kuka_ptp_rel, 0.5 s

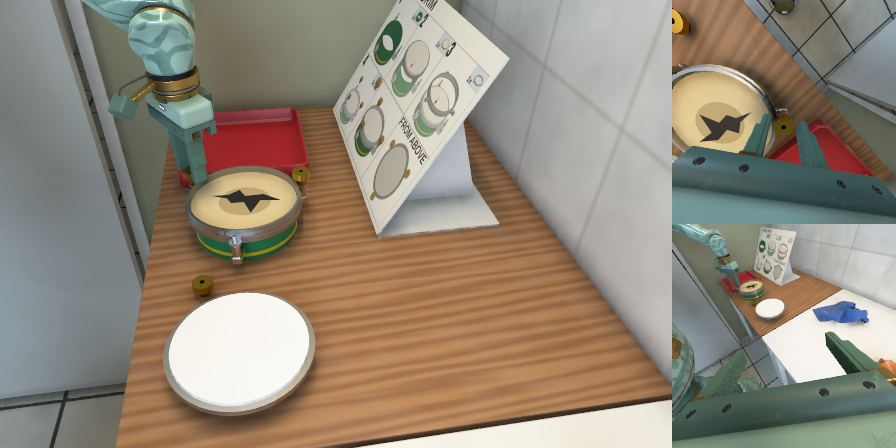R joints -3 49 7 136 -110 74 -63, 361 -187 276, 35 81 -47, 94 -34 11, 110. L joints 76 85 -104 95 -114 66 -144, 342 531 78, 1 1 -100, -67 74 0, 36. Torso joints 390. Base. Camera 570 -142 504, -1 79 -62, 100 2 0

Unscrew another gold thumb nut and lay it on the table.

R: PTP_REL {A1 0.08, A2 0.00, A3 -0.07, A4 -0.04, A5 -0.02, A6 0.00, A7 0.02}
L: PTP_REL {A1 -0.40, A2 -0.20, A3 0.45, A4 -0.25, A5 -0.01, A6 0.20, A7 6.13}
L: GRIP(15.2)
